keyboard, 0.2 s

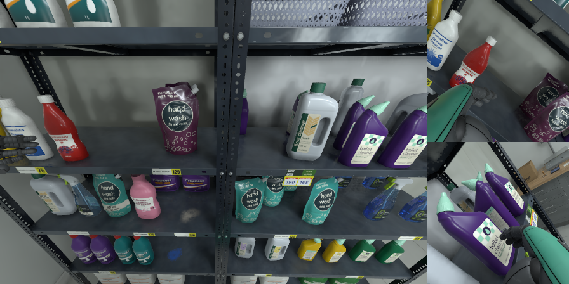R 741 227 348, -2 25 97, 100 1 2, 96, tips 15 -17 120, 21 111 121, 4 111 123, -13 112 119, -27 106 101. L -386 147 240, 80 26 55, 57 0 -82, 96, tips 15 17 120, 21 -109 123, 4 -112 123, -13 -112 119, -28 -109 99. Base. Camera 300, 0 46 89, 100 0 0

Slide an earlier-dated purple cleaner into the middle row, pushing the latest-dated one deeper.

R> a36 s2 e1 little 0 1 0 L> x1
